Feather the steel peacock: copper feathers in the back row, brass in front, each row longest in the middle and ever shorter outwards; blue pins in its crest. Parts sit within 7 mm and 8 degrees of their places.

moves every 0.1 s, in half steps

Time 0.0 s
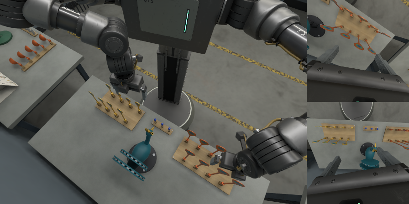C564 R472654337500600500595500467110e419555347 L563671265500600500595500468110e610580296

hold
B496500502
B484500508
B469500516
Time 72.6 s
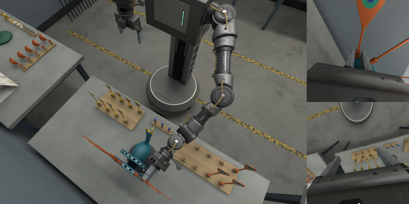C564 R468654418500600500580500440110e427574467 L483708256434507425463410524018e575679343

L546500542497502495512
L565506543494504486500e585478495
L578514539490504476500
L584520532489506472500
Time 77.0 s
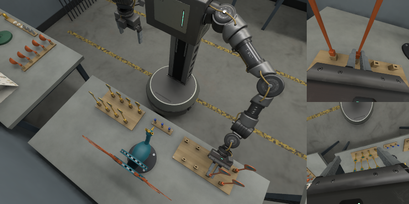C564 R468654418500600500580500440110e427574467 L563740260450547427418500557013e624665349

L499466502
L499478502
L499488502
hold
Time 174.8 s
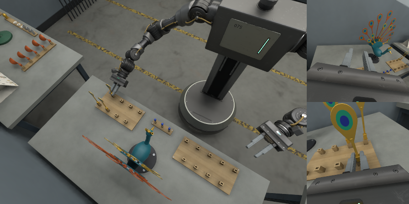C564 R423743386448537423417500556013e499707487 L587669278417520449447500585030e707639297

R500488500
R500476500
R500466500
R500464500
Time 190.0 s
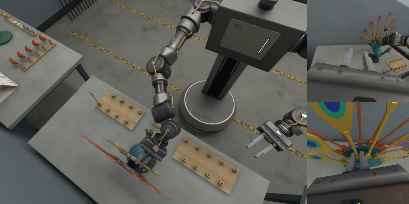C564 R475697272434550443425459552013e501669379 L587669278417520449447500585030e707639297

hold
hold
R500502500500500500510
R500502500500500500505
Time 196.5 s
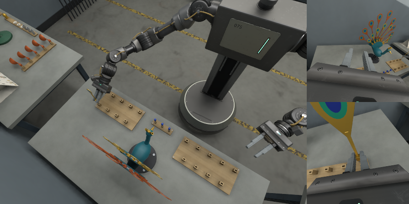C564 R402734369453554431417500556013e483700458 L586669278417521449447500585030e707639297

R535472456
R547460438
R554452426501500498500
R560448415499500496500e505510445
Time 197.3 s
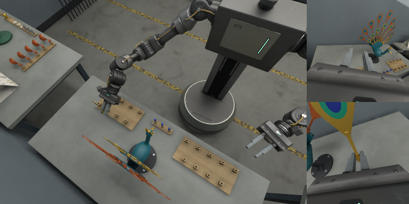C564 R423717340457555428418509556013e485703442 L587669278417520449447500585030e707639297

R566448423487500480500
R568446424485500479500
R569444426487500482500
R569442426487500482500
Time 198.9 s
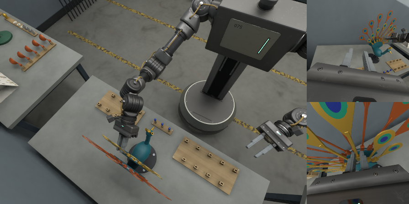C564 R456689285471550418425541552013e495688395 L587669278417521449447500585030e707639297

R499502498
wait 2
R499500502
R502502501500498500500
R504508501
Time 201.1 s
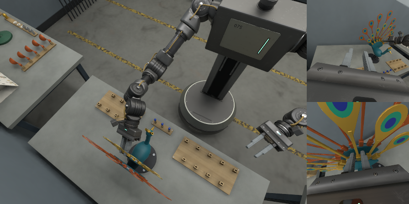C564 R458696284471550418424541551018e498692396 L587669278417520449447500585030e707639297

R505490518
R510480530
R520476539500500500512
R537470540501500502500
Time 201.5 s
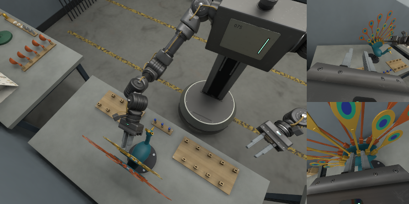C564 R460693288471549418424541551018e497695399 L587669278417520449447500585030e707639297

R557468533501500504500
R583468522502500509500e530528496
R602474513504500514500e541528487
R611486505506500516500
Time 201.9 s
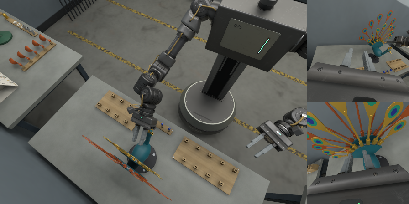C564 R477687294467549419422534552030e502700399 L587669278417520449447500585030e707639297

R613498503509500519500
R608516508510500522500
R598530513510500524500
R585552524510502524500
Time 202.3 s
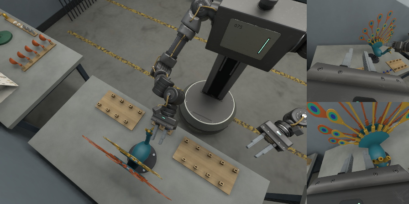C564 R498690295460549422418519554030e505702399 L587669278417520449447500585030e707639297

R573568537510502524500
R559582550511500520500
R548588559510500515500
R540590563507500510500
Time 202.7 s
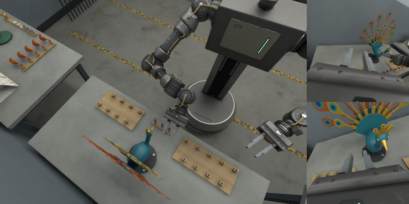C564 R509706305453548426417505556030e493696406 L587669278417520449447500585030e707639297

R535592568506500508500
R530592571505500504500
R527592572506500502500
R524588569
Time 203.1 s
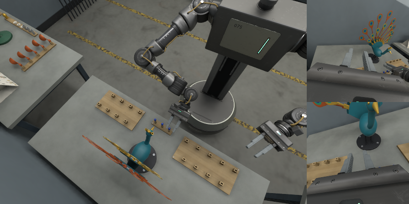C564 R515723319451548427418501557030e484682407 L587669278417520449447500585030e707639297

R523586567
R516574554504500499500
R513564541
R504550522
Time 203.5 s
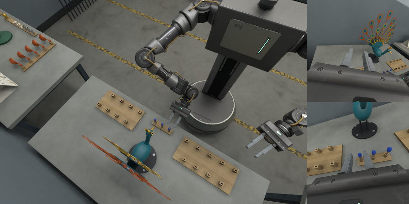C564 R517736328451550428418501557030e484673399 L587669278417520449447500585030e707639297

R496536505502500501500
R485528485
R482526474
R482520474
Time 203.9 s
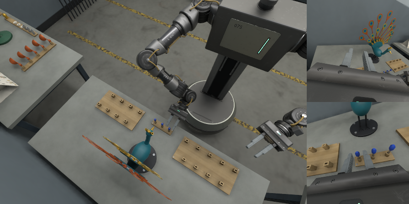C564 R515743326451550429418500557030e486671395 L587669278417520449447500585030e707639297

R487514480
hold
hold
hold
R500500500500500500478
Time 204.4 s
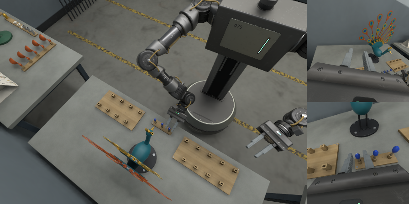C564 R514744324451550429418500557030e487670394 L587669278417520449447500585030e707639297

hold
hold
hold
hold
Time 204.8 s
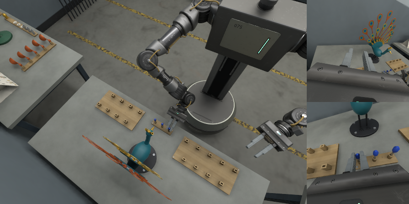C564 R514744324451550429418500557013e487670394 L587669278417520449447500585030e707639297

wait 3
R500498500
R500494500
R499488502
R499480502
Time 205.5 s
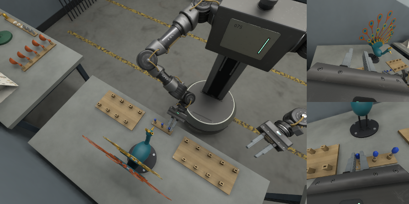C564 R514743324451550429418500557013e486670395 L587669278417520449447500585030e707639297

R500474500
R500474500
R500480500
R500488500
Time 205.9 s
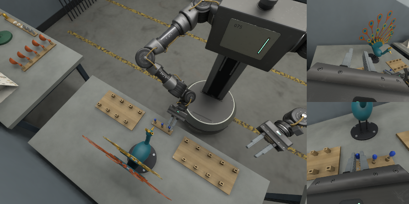C564 R514738324451550429418500557013e484672398 L587669278417520449447500585030e707639297

hold
hold
hold
R502494494
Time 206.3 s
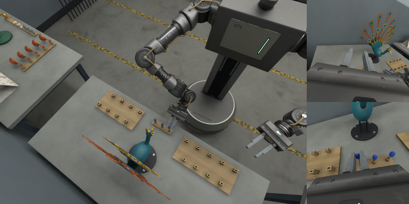C564 R514738324451550429418500557013e484672399 L587669278417520449447500585030e707639297

R504486487
R503468482503500505500
R500450479505498512500
R493428475508498517500
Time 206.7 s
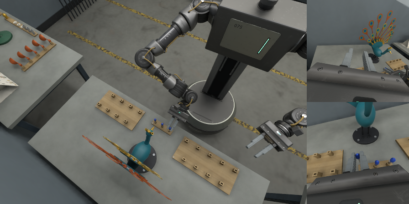C564 R514731320449550430417494556013e484678403 L587669278417521449448500585030e707639297

R486414469510498522500
R476408466514500525500
R474406461513500527500
R473406457513502527500e535524473
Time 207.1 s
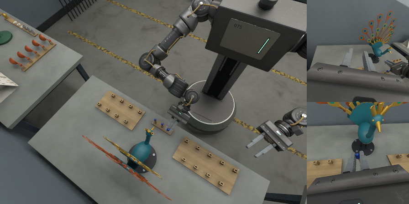C564 R509714314442547434419476554013e490692407 L587669278417520449447500585030e707639297

R471408454516502525500e532506461
R469408454516500525500e530494454
R469412454516500525500e526482451
R468416458514500523500
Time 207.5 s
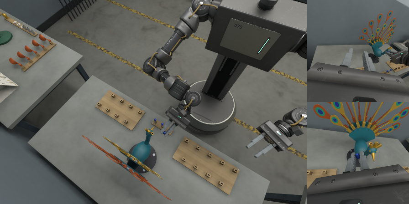C564 R503696305434544439425458551013e496692398 L587669278417520449447500585030e707639297

R469424462513502518500
R470438473511500513500
R471452484507500510500
R474468495
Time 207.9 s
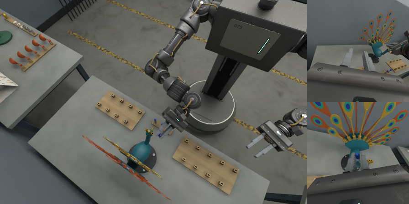C564 R498686300430542442429448548013e498688392 L587669278417520449447500585030e707639297

R481482501
R491492504
hold
hold
hold
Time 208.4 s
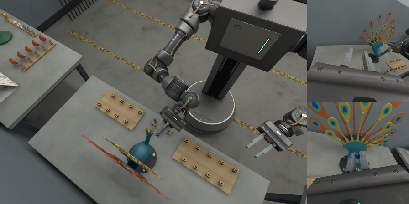C564 R496683300430542443430448548013e498687392 L587669278417520449447500585030e707639297

R499502502501502502500
R497502503503502505500
R496506505
R495510505501500502500
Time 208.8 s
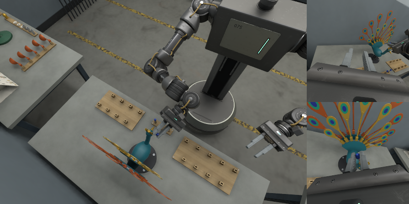C564 R495684300428541444431445548013e497686392 L587669278417520449447500585030e707639297

R492516506
R490518507
R492518506
R495512505
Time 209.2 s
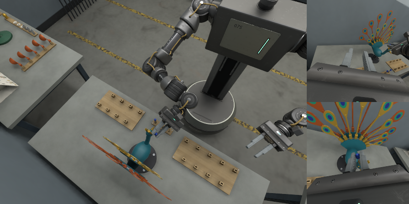C564 R494687302428541444431445548013e495687394 L587669278417520449447500585030e707639297

R497506503
hold
hold
hold
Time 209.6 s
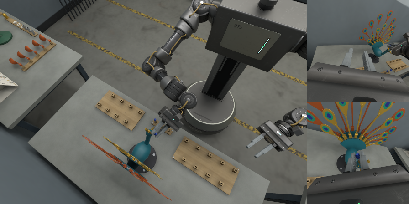C564 R493688302428541444431445548013e495686395 L587669278417520449447500585030e707639297

R500500500501500498510
hold
hold
hold
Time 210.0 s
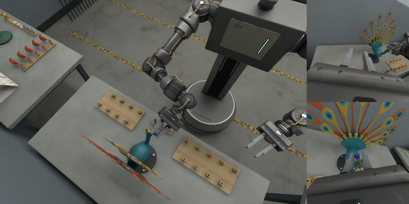C564 R493688302428541444431445548023e495687395 L587669278417520449447500585030e707639297

R503498503
R510494509
R518490516
R525486522
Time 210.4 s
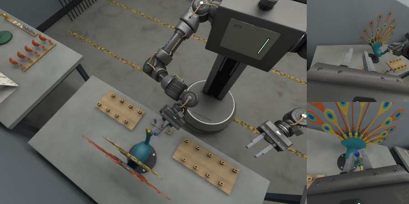C564 R496687304429541444431446547023e496689395 L587669278417520449447500585030e707639297

R527494522
R525510522498498499500
R523538523493498496507
R521562527488496492500
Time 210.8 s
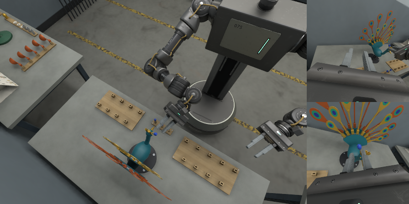C564 R500689308429541442430447548023e497692397 L587669278417520449447500585030e707639297

R522582533485494487500
R521592537482492482500
R519594543479494477500
R516590546479494473500
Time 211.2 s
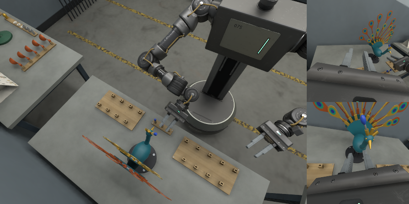C564 R505708316437540433422463551030e488689405 L587669278417520449448500585030e707639297

R512586551482496470500
R511580555484498468500
R512578562487500467500e464410496
R510580567488502468500e478404475
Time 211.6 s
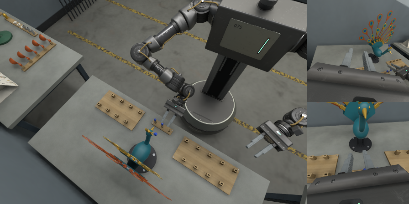C564 R507723327447544427416486553030e479674408 L587669278417520449447500585030e707639297

R506580566494506471500e494420463
R504576557496506478500e515452454
R499566539500506485500e518472457
R493554517501504490500e524484459
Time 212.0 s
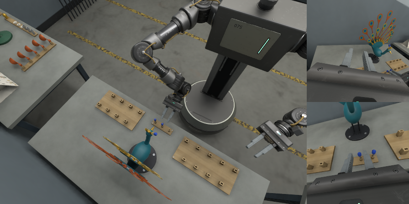C564 R508737336451549428417499556030e481661398 L587669278417520449447500585030e707639297

R487542494e525482463
R482534476e530478459
R480526469e526478462
R482516474e520484474
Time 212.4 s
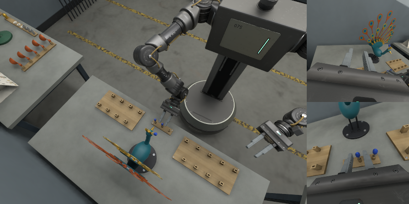C564 R504743332451550428417500556030e486656390 L587669278417520449447500585030e707639297

R489510487e510492486
R493504494e504496495
Re501498498
hold
hold
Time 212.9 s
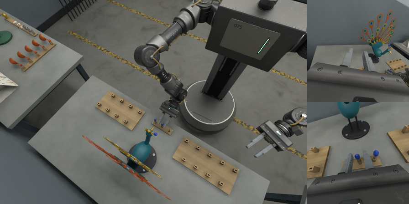C564 R503744331451550428417500556030e488655388 L587669278417520449447500585030e707639297

R500500500500500500479
hold
hold
hold
hold
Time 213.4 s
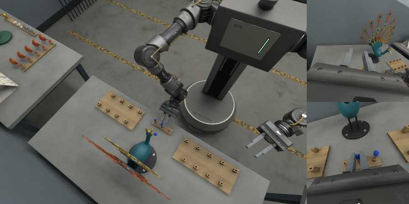C564 R503744331451550428417500556013e488655388 L587669278417520449447500585030e707639297

hold
R500498500500500500496
R500498500500500500504
hold
R500494500
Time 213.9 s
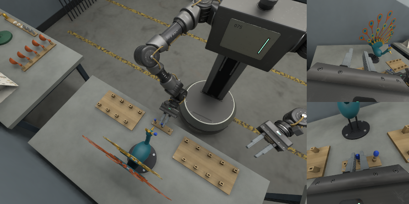C564 R503744331451550429417500556013e487655388 L587669278417520449447500585030e707639297

R500488500
R502480501
R501476502
R499474502
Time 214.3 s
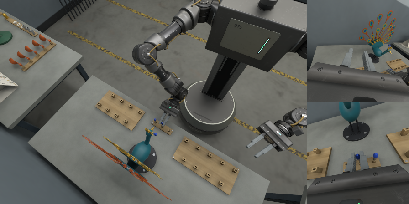C564 R503740331451550429417500556013e485655391 L587669278417520449447500585030e707639297

R500478500
hold
R500496500
hold
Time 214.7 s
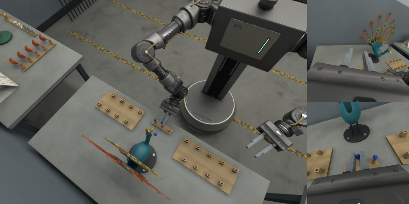C564 R503738331451550428417500556013e483655394 L587669278417520449447500585030e707639297

hold
R497492495
R494482492
R487464488
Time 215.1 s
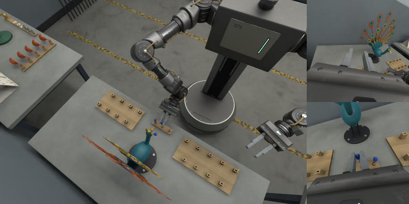C564 R503736330451550429417500556013e482655395 L587669278417520449447500585030e707639297

R481446486501498498500e472486540
R473422486501498496500e462484552
R468406487501496496500e463478556
R463396490501498496500e470472548
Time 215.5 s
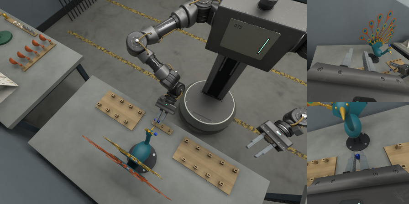C564 R497720327454552428416501555013e476653404 L587669278417520449448500585030e707639297

R462394489501498498500e478452533
R463392483e491438518
R468394474502500501500e499432504
R473398463502502501500e507432490
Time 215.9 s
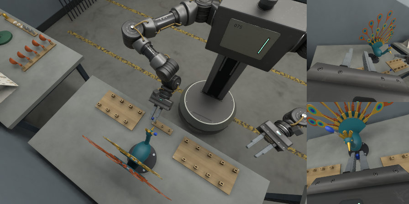C564 R491700324455553428416502554013e473642409 L587669278417520449447500585030e707639297

R478402452e514430479
R483414443501504502500e521442469
R488426440501504504500e525456463
R492444441e525466463
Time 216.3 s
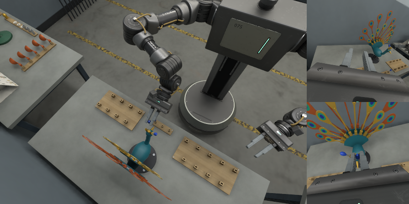C564 R487683313452552430417500556013e476630404 L587669278417520449447500585030e707639297

R493464450501502502500e520482473
R494480463e514492479
R496494476499500502500
hold
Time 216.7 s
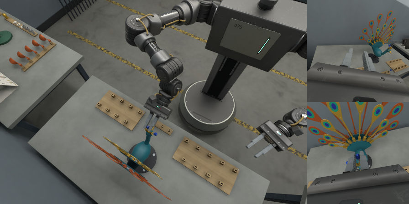C564 R486680306451552430418499557013e479628399 L587669278417520449447500585030e707639297

R499502498
hold
hold
R502502501
R504504501502500501500
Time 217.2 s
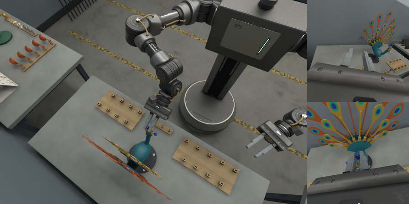C564 R486680306451552430417499556013e479628399 L587669278417520449447500585030e707639297

R504510501
R504514501
R502520501
R500522500
